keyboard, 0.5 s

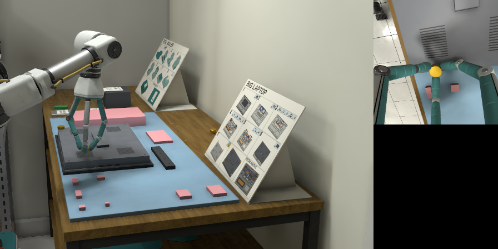R -286 471 1455, -9 99 -6, 92 6 -39, 19, tips 0 -15 199, 13 8 200, -14 8 199. Base. Camera 553, 0 27 96, 100 -1 0

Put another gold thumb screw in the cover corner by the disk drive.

> a8 s3 q10 x15
